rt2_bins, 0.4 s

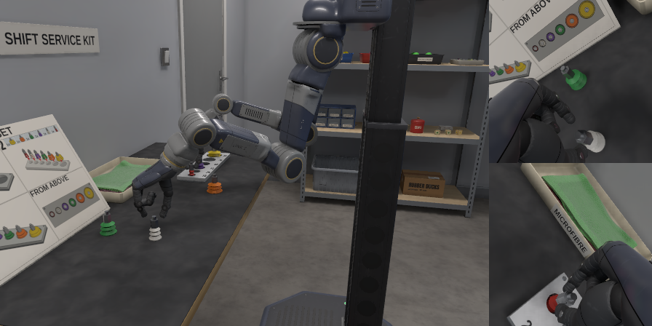R 496 22 52, 0 0 -100, 91 42 0, 7, tips 15 30 124, 16 59 125, 6 45 63, -10 43 56, -22 42 51. L 430 454 69, -1 0 -100, -99 -14 1, 16, tips 15 -25 124, 16 -70 126, 7 -43 74, -10 -40 66, -22 -39 60. Base. Camera 34 1250 448, 21 -94 -28, -98 -22 1

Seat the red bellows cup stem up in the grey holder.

0 126 116 162 128 128 124 187 128 119 128 127 139 128 128 128 131 128 128 131 128 126 131 129 128 112 128 128 128 241 128 124 128 128 134 128 128 128 128 128 128 128 128 128 128 128 128 128
